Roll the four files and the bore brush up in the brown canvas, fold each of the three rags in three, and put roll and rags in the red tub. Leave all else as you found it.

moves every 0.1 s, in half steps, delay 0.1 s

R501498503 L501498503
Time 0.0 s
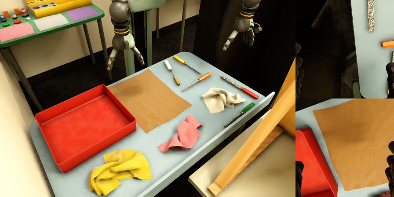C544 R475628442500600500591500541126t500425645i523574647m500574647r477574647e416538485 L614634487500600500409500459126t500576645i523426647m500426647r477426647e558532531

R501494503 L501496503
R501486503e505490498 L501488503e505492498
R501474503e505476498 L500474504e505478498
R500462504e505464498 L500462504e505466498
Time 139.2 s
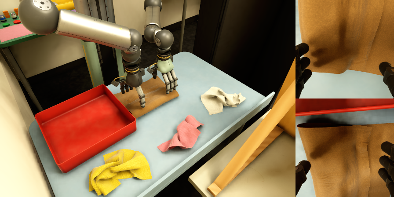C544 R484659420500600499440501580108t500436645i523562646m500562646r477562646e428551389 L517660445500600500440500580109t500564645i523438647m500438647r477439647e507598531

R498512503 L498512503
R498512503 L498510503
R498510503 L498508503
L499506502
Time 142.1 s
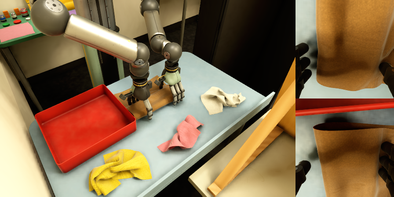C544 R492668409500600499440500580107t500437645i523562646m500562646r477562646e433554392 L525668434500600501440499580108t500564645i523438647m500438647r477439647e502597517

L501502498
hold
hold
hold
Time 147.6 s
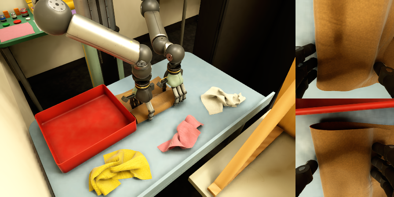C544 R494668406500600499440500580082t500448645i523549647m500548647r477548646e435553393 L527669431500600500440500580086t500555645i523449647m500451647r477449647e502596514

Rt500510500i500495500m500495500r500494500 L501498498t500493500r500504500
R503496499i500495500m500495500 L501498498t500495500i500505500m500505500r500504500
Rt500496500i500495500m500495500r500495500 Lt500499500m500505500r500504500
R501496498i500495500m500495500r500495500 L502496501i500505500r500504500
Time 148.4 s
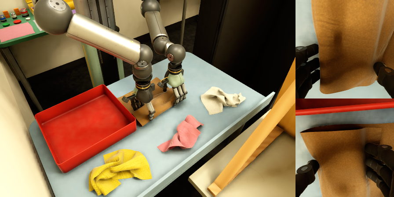C544 R495667405500600499440500580071t500450645i523538647m500540647r477541646e435553392 L528668430500600501440499580081t500555645i523454647m500457647r477457647e503596513

Ri500495500m500495500r500495500 Li500505500m500505500r500505500
Rm500495500r500495500 Li500505500m500505500r500505500
R500498500m500495500r500495500 Lm500505500
Rr500495500 Li500505500
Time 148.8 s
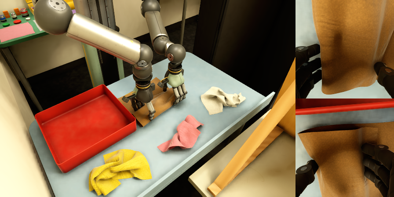C544 R495667405500600499440500580068t500449645i523534647m500536647r477538647e435553392 L528668430500600501440499580079t500556645i523456647m500459647r477460647e503596513

Rr500495500
Rt500504500m500499500r500499500 Li500505500
Rt500509500i500497499m500497499r500497499
Rt500513500i500494499m500494499r500495499
Rt500513499i500494499m500493499r500493499
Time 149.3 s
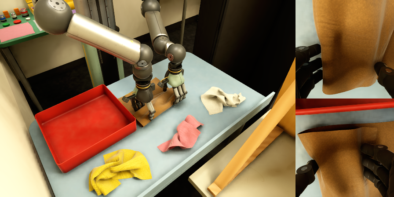C544 R495667405500600500440500580066t500451645i523532647m500535647r477537647e435553392 L528668430500600501440499580079t500556645i523457647m500460647r477461647e503596513

Rt500512499i500494499m500493499r500493499 Li500505500
Rt500511499i500494499m500492499r500492499 Lm500500499r500500499
Ri500494499r500491499
Rt500510499i500494499m500492499
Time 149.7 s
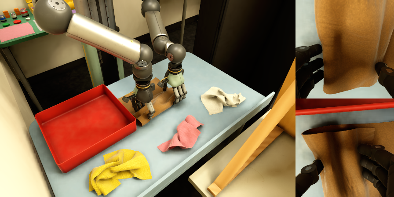C544 R495667405500600499440500580055t500459645i523528646m500531646r477535646e435553392 L528667430500600501440499580080t500557644i523458647m500460647r477461647e503596513

Rt500507500i500496500r500493500 Lt500490501i500501500m500502500r500502500
Rt500504500i500498500m500495500r500495500 Lt500486500i500504499m500504500r500504500
Lt500482500i500506499m500506500r500506500
Lt500486500i500506500m500505500r500505500
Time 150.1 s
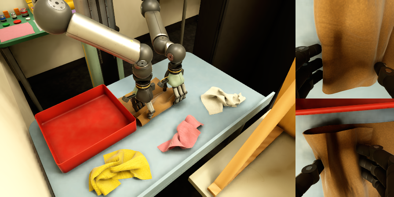C544 R495667405500600499440501580053t500459645i523526646m500530647r477533646e435553392 L528667430500600501440499580078t500555644i523457647m500459646r477460646e503596513

Rt500506500i500497500m500495499r500494500 Lt500490501i500504500m500504500
Lt500491501i500504500m500504500r500505500
Rt500508499i500496500m500494499r500493499 Lt500491501i500505500m500505500
Rt500505499i500498499m500495499r500495499 Lt500490500r500505499
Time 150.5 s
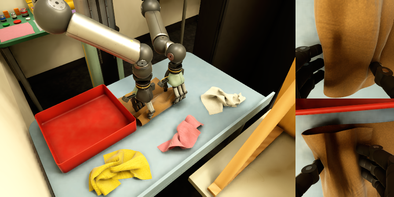C544 R495667405500600499440501580053t500459645i523526646m500530647r477533647e435553392 L528667430499600501440499580070t500549644i523459646m500461646r477462647e503596512

Lt500489500i500506500m500506500r500506499
Lt500488500
Rt500506500i500497500r500494499 Lt500488500i500507500m500507500r500505500
Rt500507500m500495499 Lt500493500i500505500m500504500r500503500
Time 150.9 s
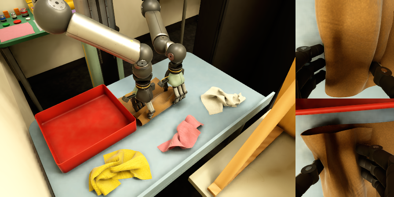C544 R495667405500600499440500580053t500458644i523525646m500529647r477533647e435553392 L528667430499600501440499580066t500547644i523461647m500463647r477465646e503596512

Lt500492500m500505500r500504500
Rt500506500i500498500r500495500 Lt500491500i500506499
Lt500490500m500506499r500505499
Lt500489500i500507499
Lt500488500m500507499r500506499
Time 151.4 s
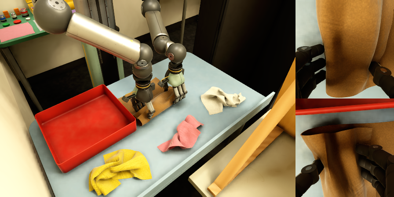C544 R495667405500600499440501580053t500459645i523525646m500529647r477533647e435553392 L528667430499600501440499580065t500546644i523461647m500463647r477465646e504596512

Li500507499
Lt500487499
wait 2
Lm500507499
Rr500494499 Lr500506500
Rt500507499i500497499
Rt500506499r500495499 Le501504513
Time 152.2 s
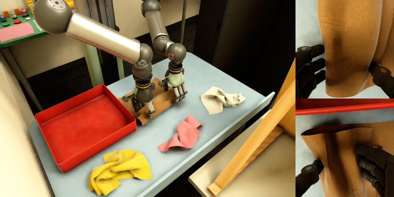C544 R495667405500600499440501580053t500459645i523525646m500529647r477533647e435553392 L528667430499600501440499580064t500546644i523461647m500464646r477466646e504596512

Rt500506500i500498500 Li500508499r500506499e507506519
hold
Le504502515
hold
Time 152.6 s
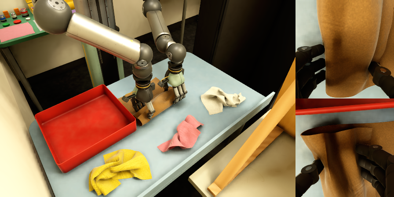C544 R495667405500600499440501580053t500459645i523525647m500529647r477533647e435553392 L528667430500600501440499580064t500545644i523462646m500464646r477466646e505596514

Lr500506499e509502511
hold
Le511502505
Lt500487500e515500503
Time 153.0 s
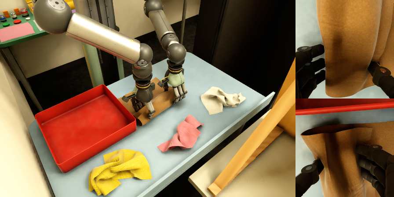C544 R495667405500600499440501580053t500459645i523525647m500529647r477533647e435553392 L528666430500600501440499580063t500545644i523462646m500464646r477466646e507597516

Le516498498
Lm500507500e518498495
Le520496492
Le523496491
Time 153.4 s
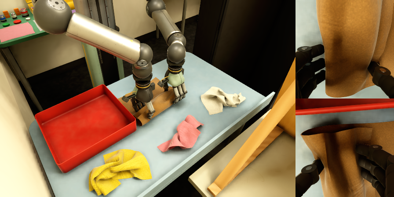C544 R495667405500600499440501580053t500459645i523525647m500529647r477533647e435553392 L528666430500600501440499580063t500545644i523462646m500464646r477466646e510596515

Le525494490
Le529492488
Le535490487
Le539490485
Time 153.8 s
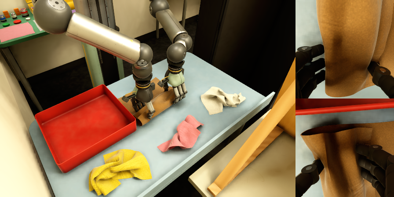C544 R495667405500600499440501580053t500459645i523525647m500529647r477533647e435553392 L528666430500600501440499580063t500545644i523462646m500464647r477466646e514595512

R500502500502500501500 L498508503499500502500e536490485
R500502500505500503500 L498508503502500504500e520492484
R503502499508500506500 L501508503507500504500
R504502498511502509500 L502506501512500508500m500507499r500506499
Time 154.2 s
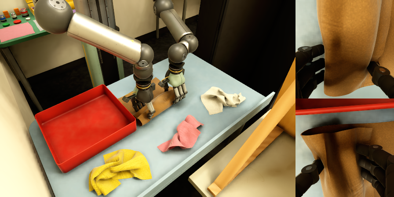C544 R495667405499600502439498580052t500459645i523525647m500529646r477532647e436553392 L529667430498600503440497580060t500543644i523463646m500465647r477467646e519593508

R503500495516500513500t500506500i500497500m500496500r500495500 L504502498516502513500t500491499i500507500m500507499r500506500
R502498494519500515500t500506500i500497500m500496500r500494500 L503498495517502514500t500496500i500505500m500505500r500504500
R503498495521500516500t500507499i500496499m500495499 L502498497521500516500t500496500i500505500
R503498495522500517500t500505499i500497499m500496499 L502498497522500517500t500498500m500503500r500502500
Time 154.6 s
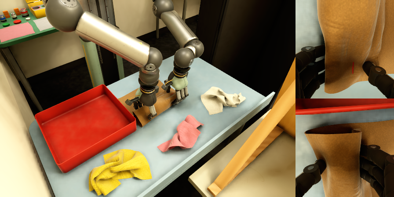C544 R496666404491599512440485579046t500462645i523523647m500526646r477530647e442552395 L529667429491599512441484579050t500537644i523467646m500470646r477472646e518589498

R502498497522500517500m500497500 L501498496521502516500m500503500
R498500499518500517500t500501500i500499500 L501496496518500512500r500502500
R496500502516502513500r500498500e590514586 L502494497515500510500i500502500
R495500504512502511500r500498500e572512586 L503494499510500507500
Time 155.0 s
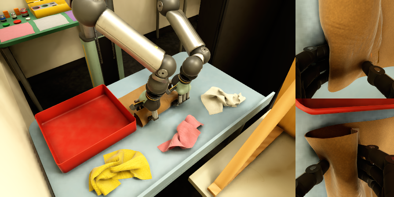C544 R497666402479594528444465575037t500467644i523520646m500522646r477525646e457553405 L530667428478593529444464574045t500536644i523470646m500473646r477474646e523581485

R498496503m500499500e552516573 L502494501507500504500m500501500
R499494504503498502500i500499500m500498500e526514544 Lt500501500i500494500m500492500r500491500
Rm500499500 Lt500503500i500492500m500490500r500489500
R493496503500500500500 Lm500492500
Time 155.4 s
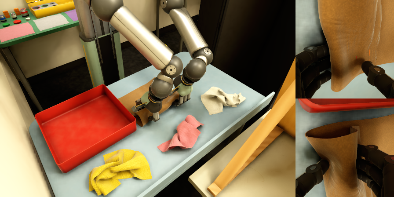C544 R498666402475591532445459573037t500467644i523519646m500521646r477524646e468556419 L531666427475591533445459573048t500536644i523469646m500470646r477471646e526576481

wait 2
R495496504 Lr500499501
Li500500501
Lt500503500i500497500m500496500r500497500
Re496496492 L498496503t500506500i500494500m500493500r500494500
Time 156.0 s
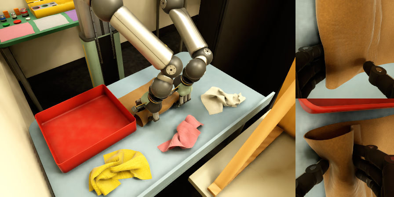C544 R498666402475591532445460573037t500466644i523519646m500521646r477524646e468556419 L530666427476591533445459573056t500538644i523463646m500464646r477463647e526577481

Lt500509500i500491500m500490500r500491500
R495496504498500499500e490490479 L497496505t500511500i500489500m500489500r500489500
R494496506497500498500e484490473 Lt500512500i500488500m500489500r500489500
R494496506e481492475 L496494507t500513500i500488500m500488500r500488500
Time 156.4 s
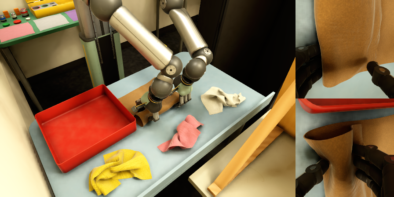C544 R498666402476592532445460573037t500466644i523519646m500521646r477524646e467554416 L530666428476591533445459573073t500546645i523455646m500455647r477455647e526577481

R493498507497500498500e483498479 L496494507t500513500i500486500m500486500r500486500
R494498506497500498500 L494496508t500513500i500485499m500485499r500485499
R495498504498500496500 L496496509500500500500t500512500i500481498m500484499r500481498
R495498504496500495500 L496498509t500510500i500482498m500483498r500482498
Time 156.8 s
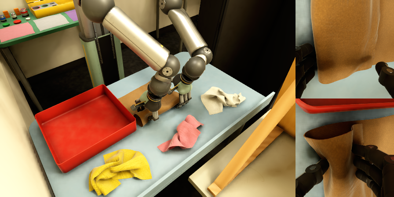C544 R497666403477593530444463574037t500466644i523519646m500521646r477524646e462553410 L530665428476592532445460573097t500558645i523444647m500444647r477444647e524578482

R496498502495500497500 L495498511t500508500i500485498m500485498r500485498
R498500503497500498500 L493500510502500501500t500504500i500490498r500490498
R498498503495500497500 L493500510t500501500
R497498505495500497500 L495498511502500501500i500498499m500499499r500498499
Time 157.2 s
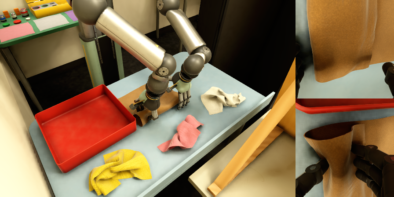C544 R497666403479594527443466575037t500466644i523519646m500521646r477524646e458552405 L529664429477592531445461574126t500570645i523425646m500425645r477425646e522580483

R497498505496500495500 L495496511i500501500m500502500r500501500
R497498505496500495500 L495494511i500503500m500504500r500503500
R495498504495500497500 L493494510i500506501m500507501r500506501
R497498505497500498500 L493494510i500506501m500506501r500506501
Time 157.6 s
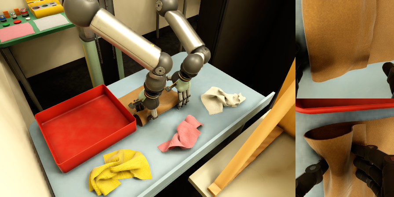C544 R497666403482596523442471576037t500466644i523519646m500521646r477524646e453551400 L529664431477592531444461573126t500570645i523425645m500426645r477425645e520581484

R497500505497500498500 L494492508500500500500i500505501m500504501r500505501
R498500503497500498500 Lm500502501
R498500503497500498500 L498494506
L497496508
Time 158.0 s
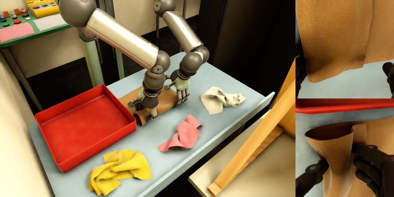C544 R496666404484597521442474577037t500466644i523519646m500521646r477524646e450551399 L528663432477592532445461573121t500570645i523431646m500431646r477431646e518582485

R498500503498500499500i500500501
L498496503
R496502502498500499500 L498496503
hold
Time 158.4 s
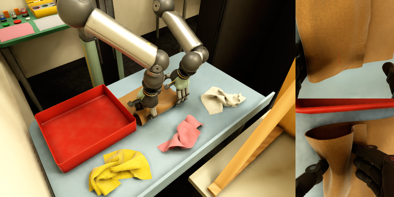C544 R496666404485597519442475577037t500466644i523519646m500521646r477524646e449551398 L528662433477592532445461573120t500570645i523432646m500432646r477432646e517582485

R498502503
R498502503
hold
hold
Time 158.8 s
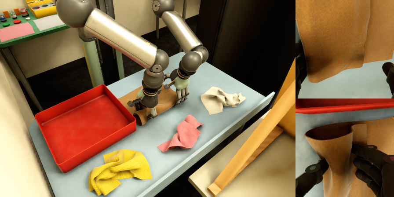C544 R496666404485597519442476577037t500466644i523518646m500521646r477524646e449551398 L528662433477592532445461573120t500570645i523432646m500432647r477432646e517582485

hold
hold
R498502503499500497500 L498498503497500498500
R498502503498500496500 L498502503493500496500
R497502505495500497500 L496506507488500492500
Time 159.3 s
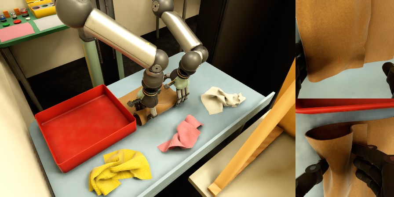C544 R496666404485597519442476577037t500466644i523518646m500521646r477524646e449551398 L528662433477592531444462574120t500570645i523432646m500432647r477432646e516583486

R494504506492500494500 L499508509486500488500
R494506506491500492500 L498512511483500486500
R496506507491500492500 L499514509481500485500e496532560
R494508506491500492500 L496516509479500484500e501532570
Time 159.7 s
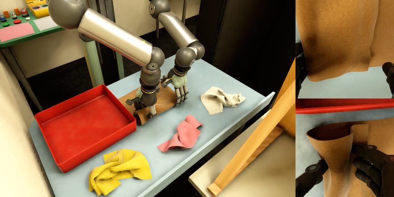C544 R496666404489598514441482578037t500466644i523518646m500521646r477523646e445550395 L527665434485597521442474577120t500570645i523432646m500432647r477432646e513588493

R494510506489500491500 L497514508478500486500e514528574
R496510507490500493500 L496514507480500487500
R494512508492500494500 L497512505483500489500
R494514506493502496500 L498510506488500492500
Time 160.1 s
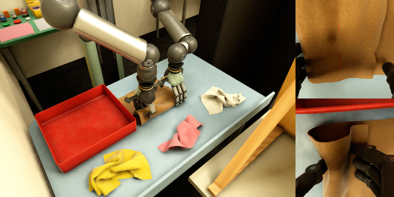C544 R496665405494600507440490579036t500466644i523517645m500520645r477522646e441550393 L527668435496600507440492580120t500570645i523432646m500432647r477432646e515594509

R495514504495500497500 L498506503492500494500
hold
R495514504
hold
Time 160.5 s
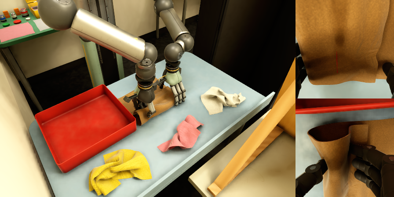C544 R496665405496600505440494580035t500466644i523516645m500519645r477522645e439550392 L526670435501600500440500580120t500570645i523432646m500432647r477432646e520595515

hold
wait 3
R495508504497500498500t500497501i500506502m500505502r500505502
R495502504t500488501i500520503m500519503r500517503
R497498505t500478501i500535503m500532503r500531502
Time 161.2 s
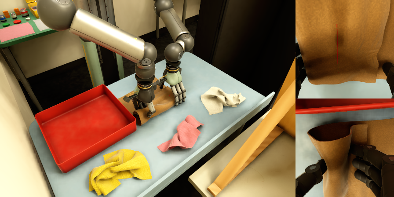C544 R496665405497600504440495580037t500465645i523518646m500520646r477523646e439550392 L527670435500600500440500580120t500570645i523432646m500432647r477432646e520595515

R497494505497500498500t500477500i500531502m500535501r500532501
R496496502i500527498m500527498r500528498
Rt500491499i500514498m500513498r500513498
R499496502498500499500m500504499r500504499
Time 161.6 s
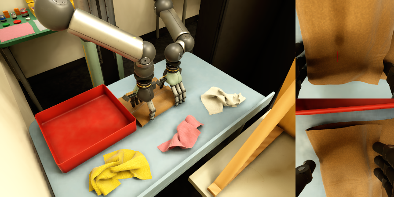C544 R495664405498600503440496580096t500443645i523554648m500557647r477557647e438550391 L527670435500600500440500580120t500570645i523432646m500432647r477432646e519595515

R499496504r500499500
R498498503498500499500
R498498503
R498498503498500499500
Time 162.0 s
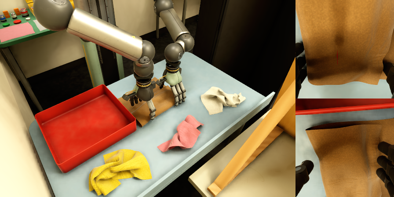C544 R495664405498600502440498580099t500441645i523558647m500558647r477558646e437549391 L526670435500600500440500580120t500570645i523432646m500432647r477432646e519595515

hold
R498498503498500499500
R498498503
R498498503
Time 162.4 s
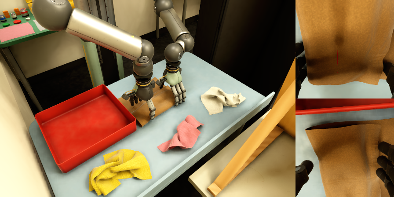C544 R495664406499600501440499580100t500441645i523558647m500558647r477558646e437549391 L526670435500600500440500580120t500570645i523432646m500432647r477432646e519595515

R498498503498500499500
R498498503
R497498505
hold
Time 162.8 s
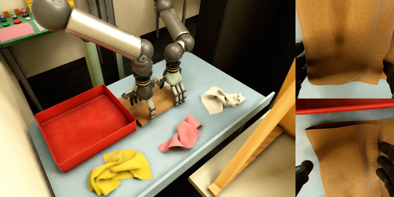C544 R495663406499600500440500580100t500440645i523558647m500558647r477558646e436549390 L527670435500600500440500580120t500570645i523432646m500432647r477432646e520595515

hold
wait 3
R498502503
R498506503
R498510503
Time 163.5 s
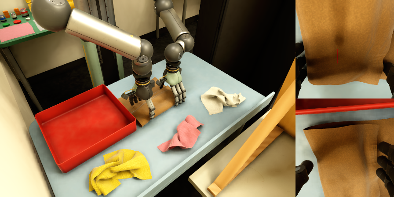C544 R494664406499600500440500580100t500440645i523558647m500558647r477558646e436549391 L527670435500600500440500580120t500570645i523432646m500432647r477432646e520595515

R498514503
R498516503
R501514503
R501510503
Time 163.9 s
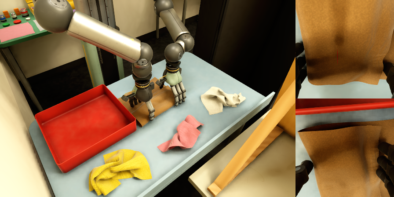C544 R494667407499600500440500580100t500440645i523558647m500558647r477558646e436551392 L527670435500600500440500580120t500570645i523432646m500432647r477432646e520595515

R499508504
hold
R499500502
hold
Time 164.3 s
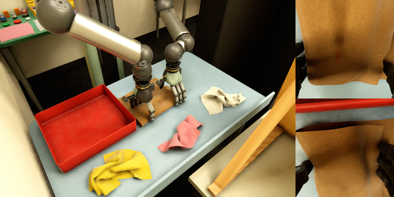C544 R494669407499600500440500580100t500440645i523558647m500558647r477558646e437552393 L527670435500600500440500580120t500570645i523432646m500432647r477432646e520595515

hold
R499496502 L497492501
R498496503 L497486501
R498496503 L496482499
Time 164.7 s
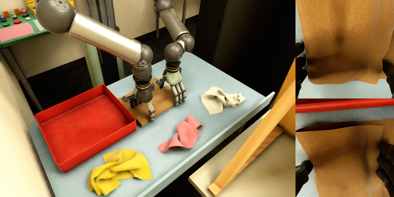C544 R494669407499600500440500580100t500440645i523558647m500558647r477558646e437552392 L526669435500600500440500580120t500570645i523432646m500432647r477432646e519595515

R496496502 L496484499
L497492498
L499502497
R500498500 L503506492
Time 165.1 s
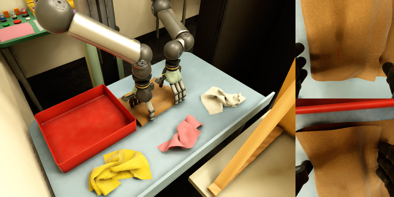C544 R494668407499600500440500580100t500440645i523558647m500558647r477558646e436552392 L526666434500600500440500580120t500570645i523432646m500432647r477432646e516595514

R498498499 L507508490
R499498497 L507506490
L507504490
R501498498 L508502491
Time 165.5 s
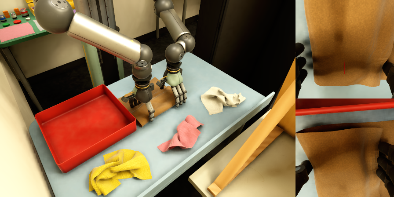C544 R494668407499600500440500580100t500440645i523558647m500558647r477558646e436552392 L527668432500600500440500580120t500570645i523432646m500432647r477432646e519594512

R503498495 L509500489
R507498493 L510500488
R508498491 L512498486
R508498488 L512498486
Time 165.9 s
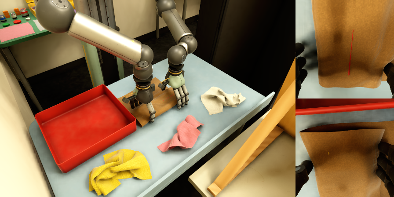C544 R495668405499600500440500580100t500440645i523558647m500558647r477558646e437552392 L529669429500600500440500580121t500570645i523432646m500432647r477432646e522593510

R509498487 L509498487
R510498488 L509498487
R511498488 L509498487
R508500488 L509500489
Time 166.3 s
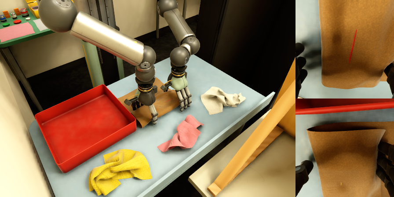C544 R497668402499600500440500580100t500440645i523558647m500558647r477558646e439551393 L532669426500600500440500580121t500570645i523432646m500432647r477432646e523592506

R507500490 L508498491t500499500
R504498493 L504498493
R502498497
L500498500
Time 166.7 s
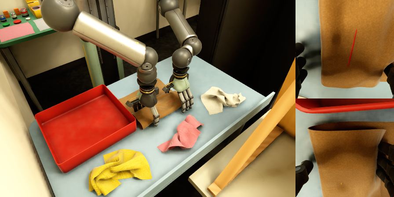C544 R499668400499600500440500580100t500440645i523558647m500558647r477558646e440551393 L533669424500600500440500580121t500570645i523432646m500432647r477432646e525590504

Lt500499501
R499498502
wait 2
L494498508t500498500
L490496515
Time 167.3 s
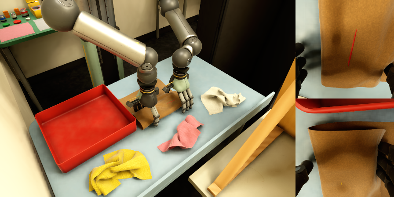C544 R499668400499600500440500580100t500440645i523558647m500558647r477558646e440551393 L533669424500600500440500580121t500570645i523432646m500432647r477432646e525590504

L487494520t500499500
L488492518t500501500
L492486509
L496478502
